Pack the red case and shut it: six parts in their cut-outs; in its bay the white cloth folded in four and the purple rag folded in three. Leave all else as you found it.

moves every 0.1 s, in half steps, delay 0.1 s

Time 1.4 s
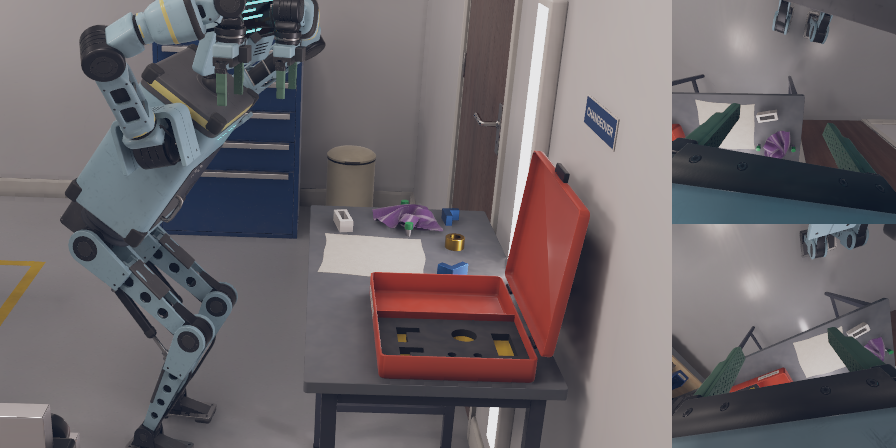C521 R446620755501600501520499598110e376597752 L475635835500600500519500598110e483611905

hold
R500496500e503502492 L500496500
R498488500e508504475 L498488500e507502493
R498476500e511500465 L498476500e510500487
R500466500e512488469 L500464500e506488487
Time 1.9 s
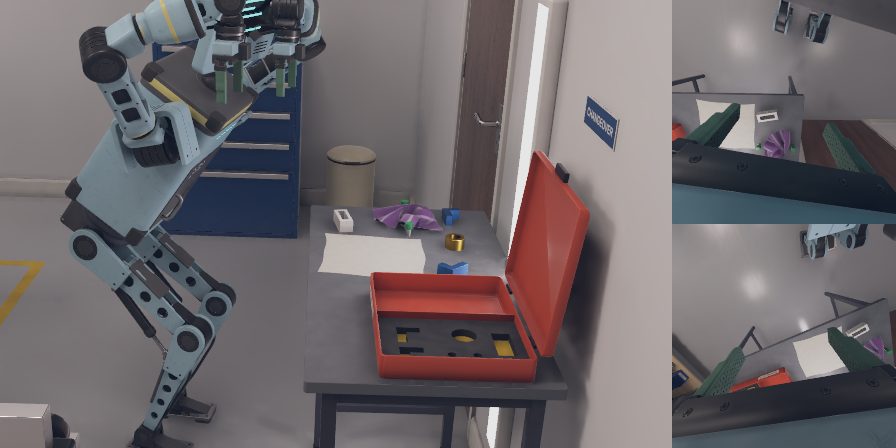C521 R446617755501600501520499598110e378597748 L475632835500600500519501598110e484611904

R500456502e513478476 L500454500500500498500e499472490
R498446502500500498500e512470484 L498446500e491458495
R500448500e507466491 L498448502e488456498
R500456500e505464497 L500456500e492458501
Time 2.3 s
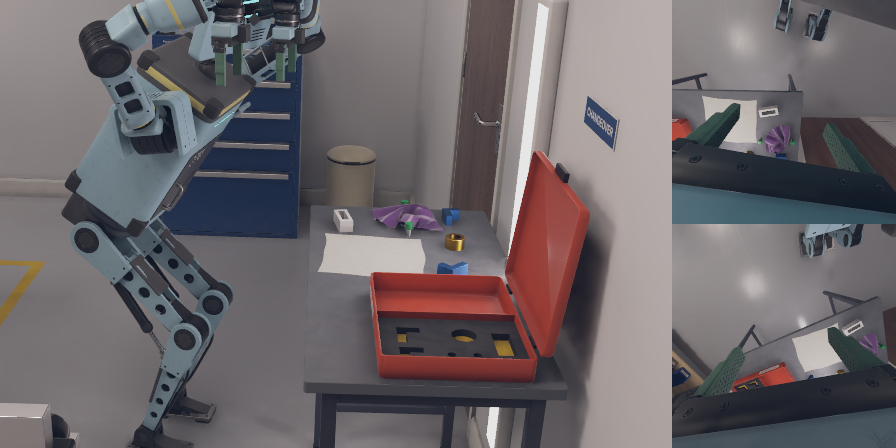C521 R445606755502600501520499598110e380591744 L474620835501600500519500598110e483603902

R500460500e502460500 L500460500e494460501
R500462500e498460500 L500462500e494460503
R498460502e498460500 L498460500e494458503
R498458502e500458500 L498458500e492458501
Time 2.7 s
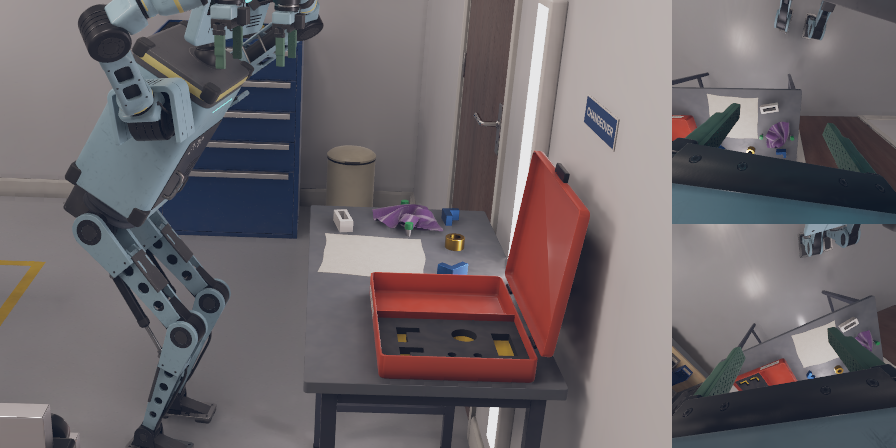C521 R445597755502600501520499598110e380582744 L474612835501600500519500598110e481594903

R500456500e500458500 L500456500e492458501
R500458500e500458500 L500456500e492456501
R500458500e498458498 L500458500e492458503
R500458500e498458498 L500458500500500498500e492458503
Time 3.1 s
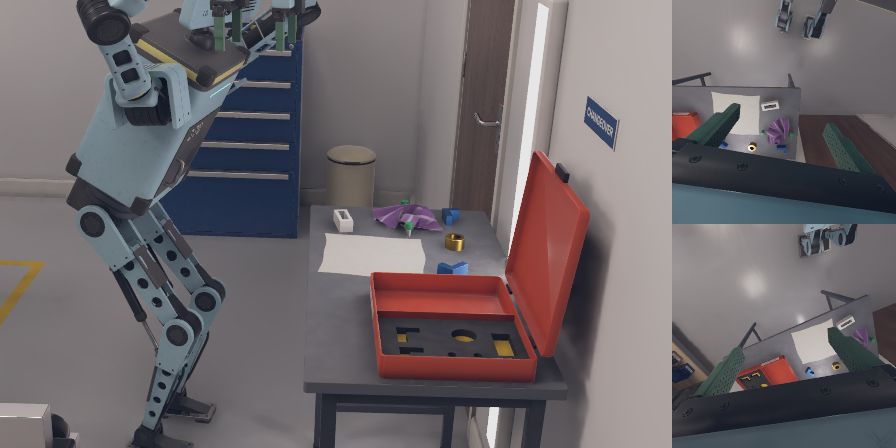C521 R445587755502600501520499598110e380573744 L474602835501600500519500598110e479584903

R500458500e499458496 L500458500e490458503
R500458500e499458496 L500458500e490458501
R500460500e499458496 L500460500e490460503
R502464500e499460494 L502464500e490462503
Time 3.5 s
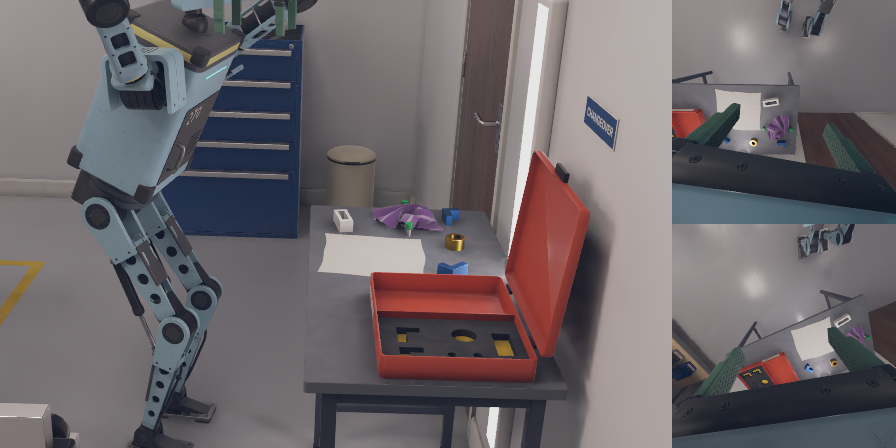C521 R445578755502600501520499598110e380563744 L474593835502600500519500598110e477575903

R504474499e499462492 L504474499500500502500e491466505
R506486499500500502500e501472492 L504486499e495476505
R506498499e505488495 L504498499500500502500
R504504499 L504504499
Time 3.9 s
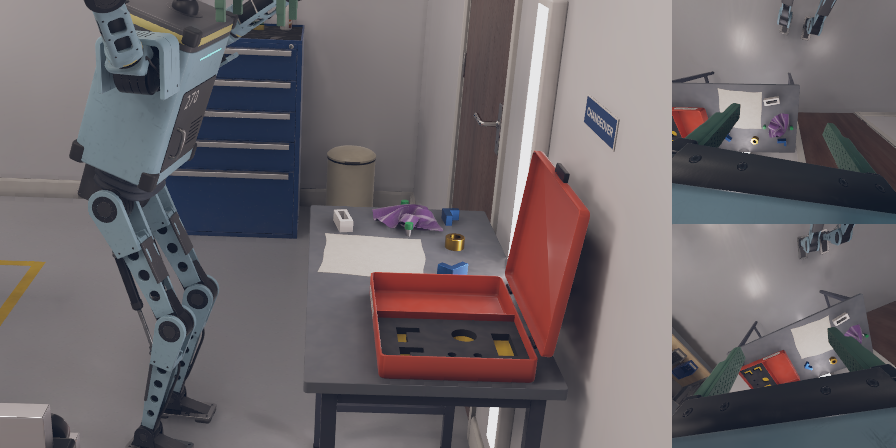C521 R446575755500600501520499598110e380557742 L475589835500600500519500598110e476570904

L502500500
hold
L496496501500500500500
hold
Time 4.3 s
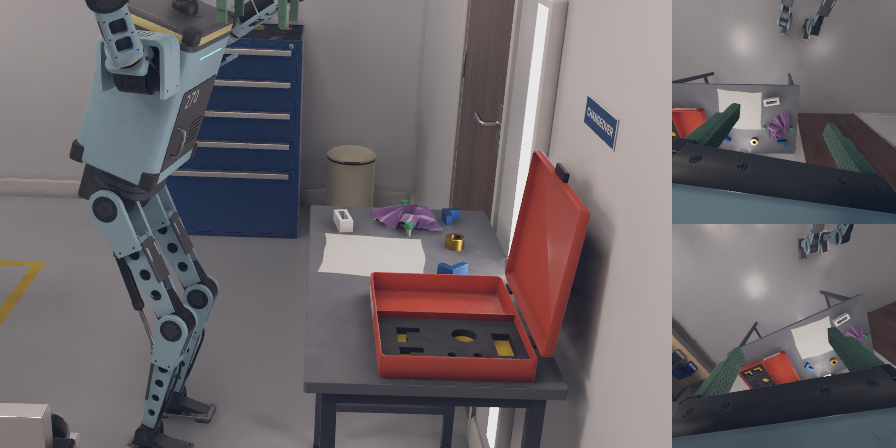C521 R446575755501600501520499598110e381558742 L475590835500600500519500598110e476570904

B501499499
B503496498
L500498498 B506493498
B508491497
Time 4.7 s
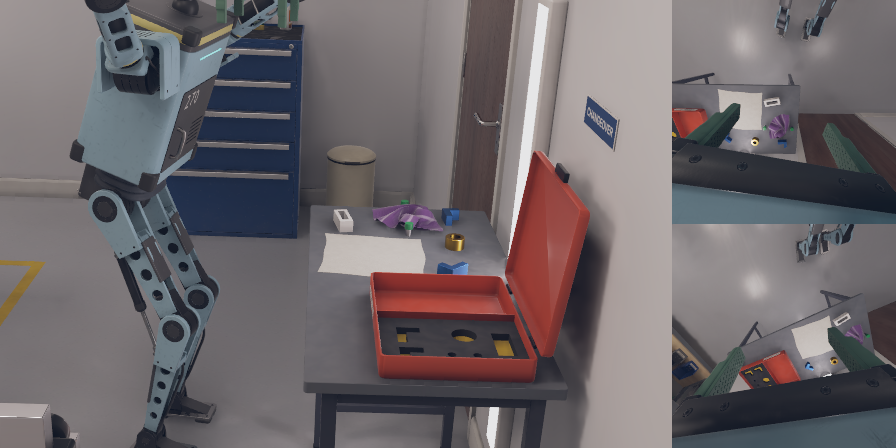C521 R446575753501600501520499598110e381557740 L475589833500600499519501598110e477570901

B510488495
B512486494
B515483493
B517481492
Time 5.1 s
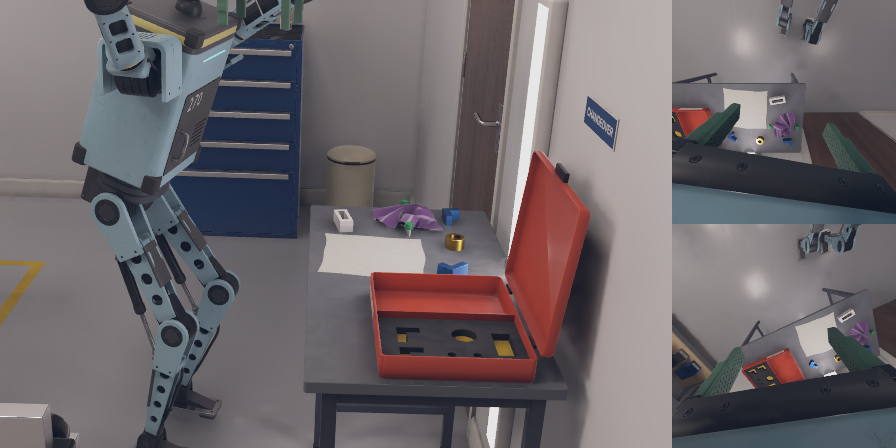C521 R448575745501600501522499598110e383557733 L479589824500600500521500598110e481570893

B518479491
B520476491
B522474490
R500500498 B524472488
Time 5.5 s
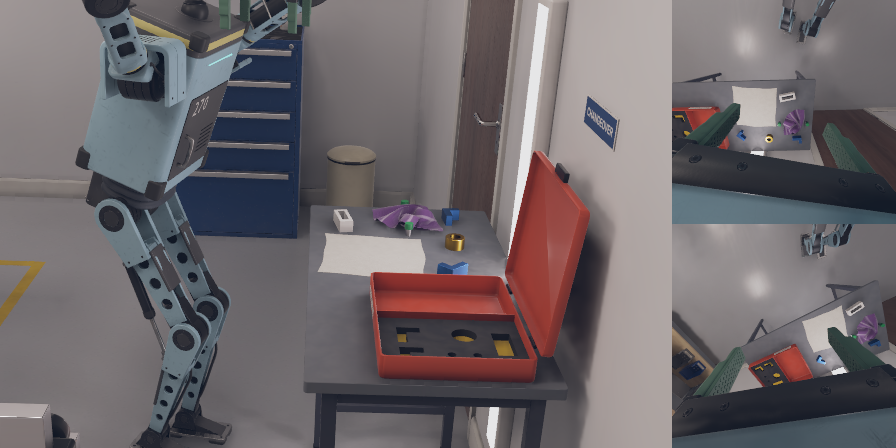C521 R451575732501600501525499597110e385557722 L484589810500600500524500597110e489570878

B525470487
B527469487
B528467487
B529465486
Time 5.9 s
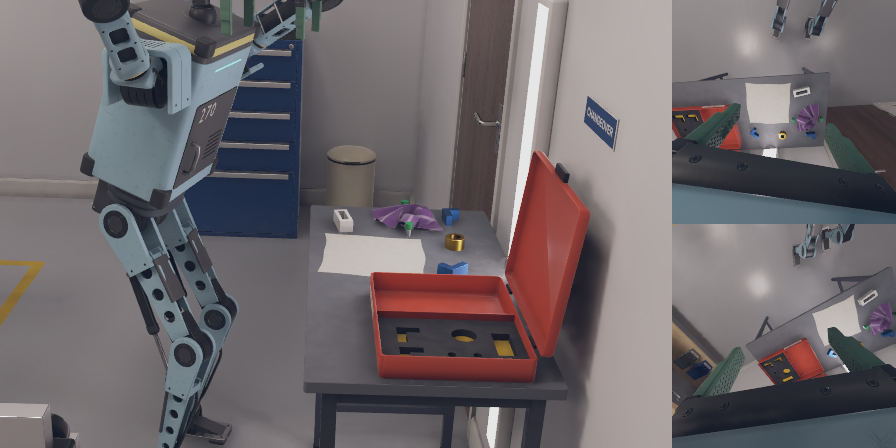C521 R455575713501600501529499596110e388557706 L491589790500600500528500596110e498570859

B530464486
B532463485
B533462484
B533461484
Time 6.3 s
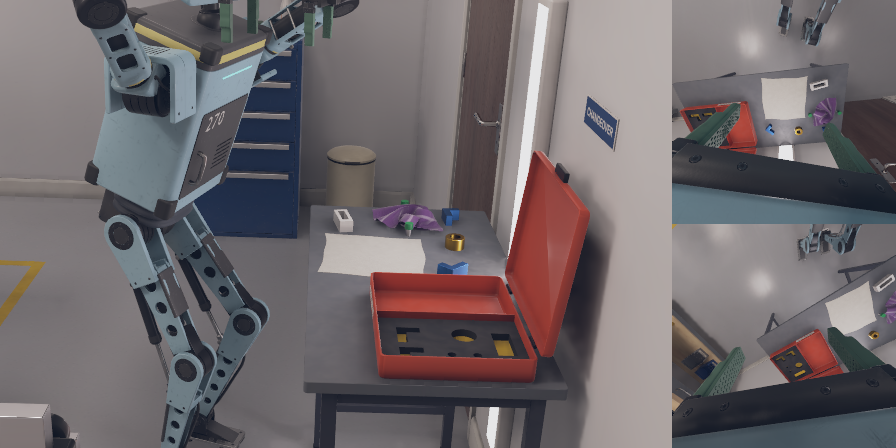C521 R458575692501600501533499594110e391557688 L497589767500600500532500595110e507570835

B533461484
B534460484
B534459484
B534459484
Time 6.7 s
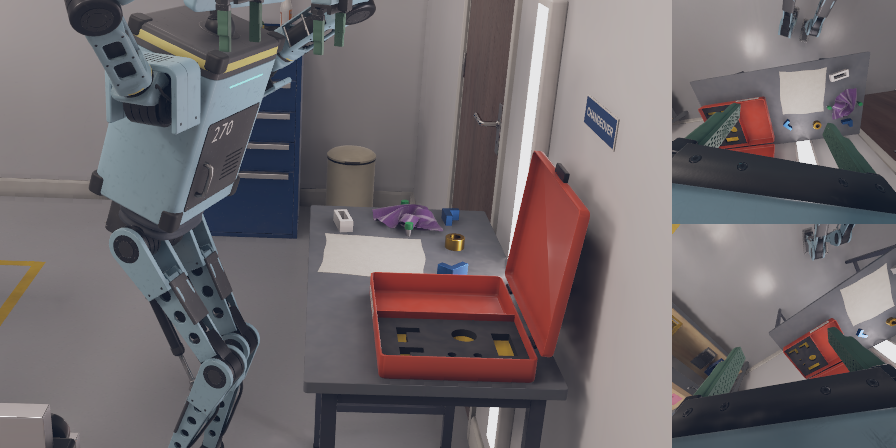C521 R460575668501600501538499593110e393557668 L503589742500600500537500593110e517570809

B534460483
B534460483
B533461484
B533461485
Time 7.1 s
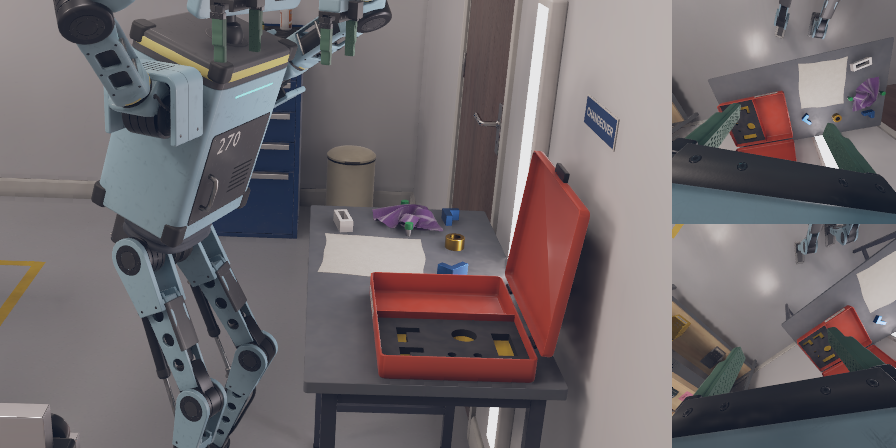C521 R461575645501600501542499591110e395557648 L508589716500600500541500591110e525570782

B532462485
B531463485
B530464485
B530465486
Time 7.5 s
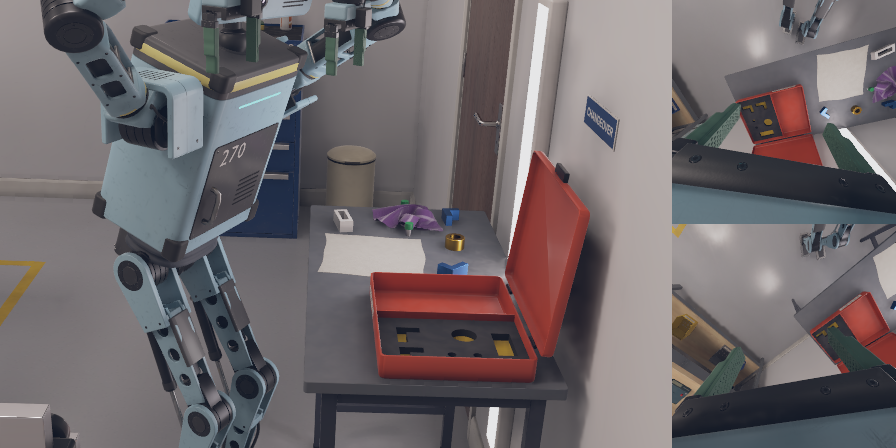C521 R461575623501600501546499589110e395557629 L511589691500600500545500589110e531570757

B529467486
B527468487
B525470488
B524472489
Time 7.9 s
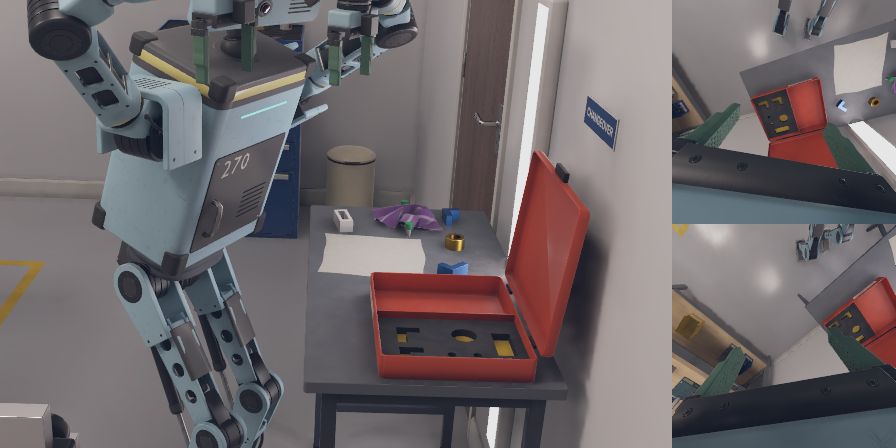C521 R461575603501600501550499587110e394557612 L513589670500600500549500587110e535570736

B522474489
B520476490
B518478491
B517481492
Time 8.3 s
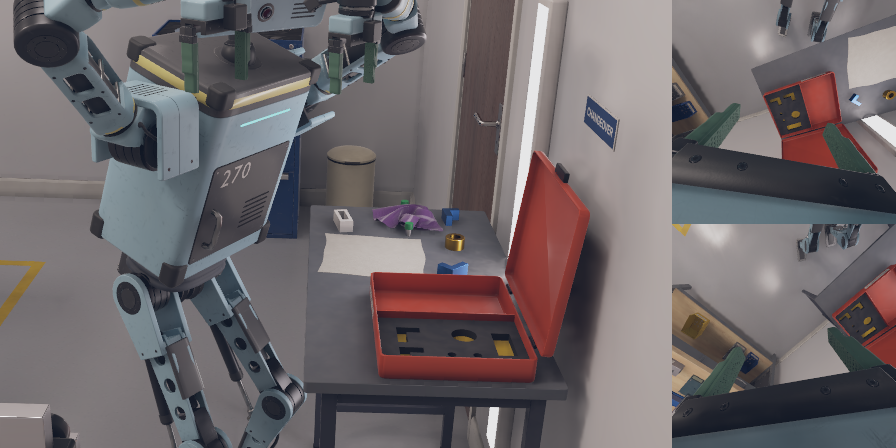C521 R459575589501600501552499585110e393557600 L514589654500600500552500586110e538570719

B515483493
B512486494
B510488495
B508491496
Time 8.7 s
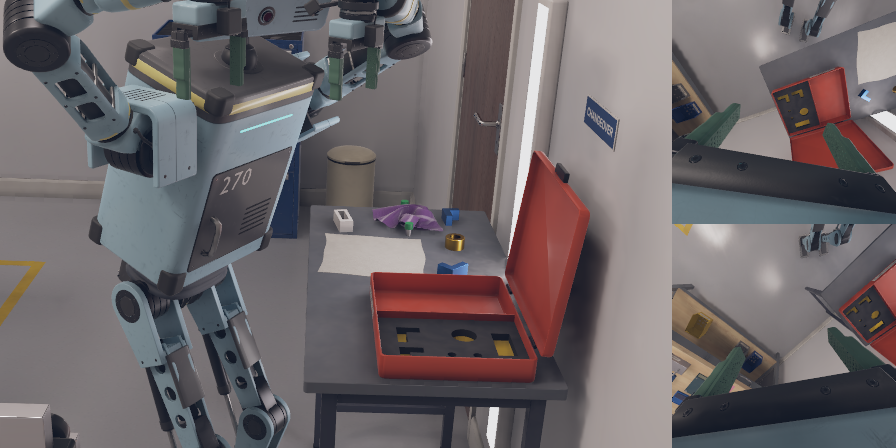C521 R458575580501600501554499584110e392557592 L514589644500600500553500585110e539570709

B506493498
B504496499
hold
hold
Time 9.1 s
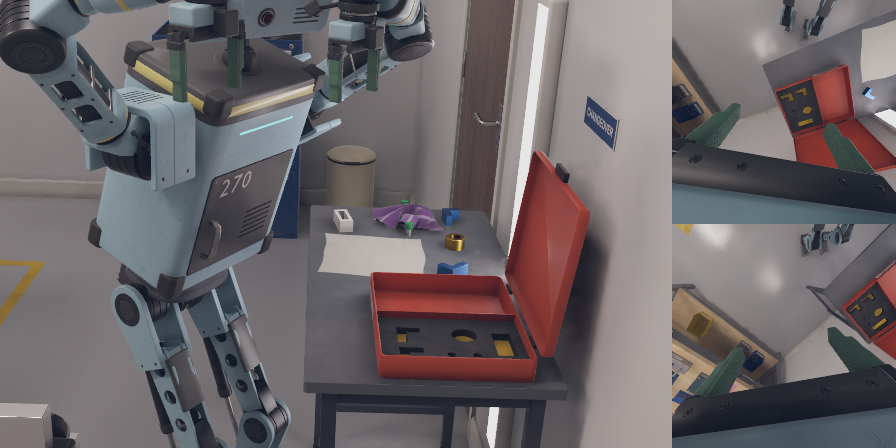C521 R458575577501600501554499584110e392557590 L514589641500600500554500584110e540570705

hold
hold
hold
hold
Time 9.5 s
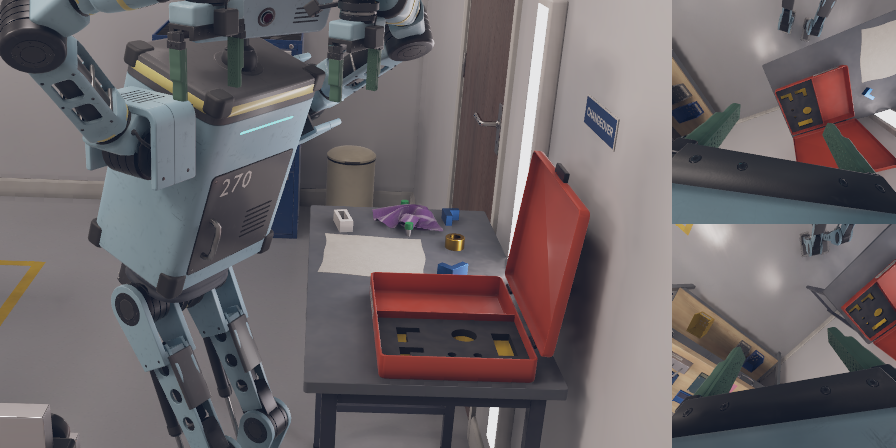C521 R458575578501600501554499584110e392557590 L514589642500600500554500584110e540570706

hold
hold
R491546493500510500500 L537522537500496500500e533492555
R480592485500520500500 L574544575500490500500e555482611
R478610483500524500500 L592552591500488500500e552480636
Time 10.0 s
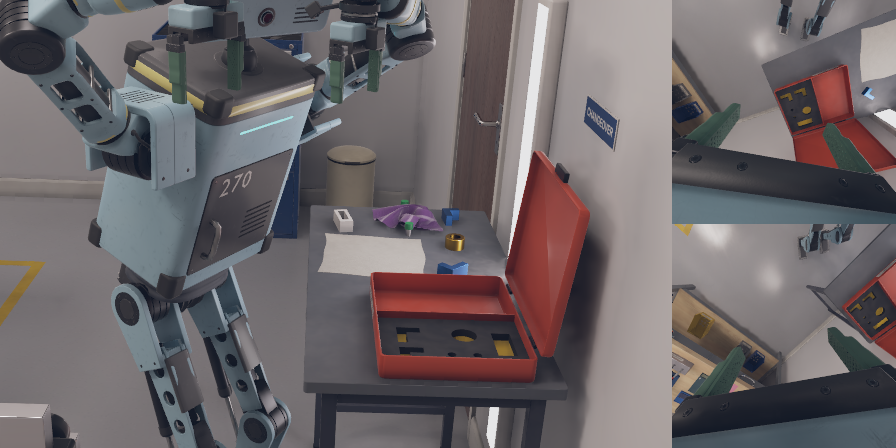C521 R457582577501600501559499581110e388563587 L519593647500600500552500586110e546568717

R478606485500524500500 L588552591500488502500e546498623
R476606483500524500500e456552482 L582552592500488502500e547522613
R476606481500524500500e459554486 L578554594502490500500e546540607
R476608483500524502500e463556487 L575558597502488500500e538548606
